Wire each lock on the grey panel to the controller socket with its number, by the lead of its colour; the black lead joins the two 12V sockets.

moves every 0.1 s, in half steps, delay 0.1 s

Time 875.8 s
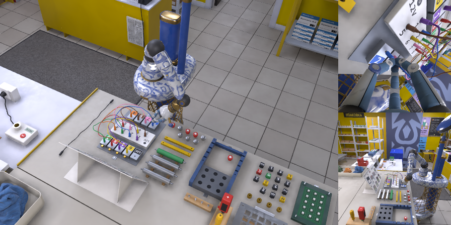C547 R499869575435576507425435515000t500495648i506504649m494504649e498761606

R502510501
R500508500
hold
hold
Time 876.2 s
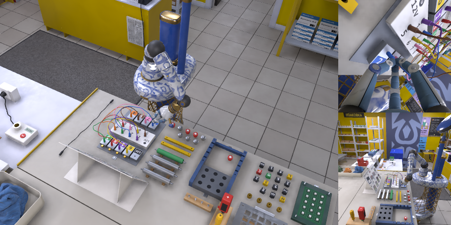C547 R499870575435576507425435515000t500495648i506505649m494505649e498762606

hold
hold
hold
hold
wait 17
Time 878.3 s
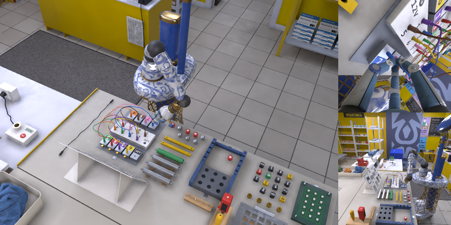C547 R499870575435576507425435515000t500495648i506505649m494505649e498762606

hold
hold
hold
hold
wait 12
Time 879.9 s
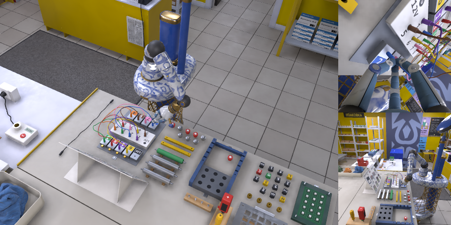C547 R499870575435576507425435515000t500495648i505505649m494505649e498762606

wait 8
R500502500t500513493i482488488m518488488
R497498501t500506495i490492492m510493492
R495494502500500494500t500497498i500498496m500499496
R490494503499500487500t500494499i504501498m496501498
R489494502497500480500i504502498m496502498
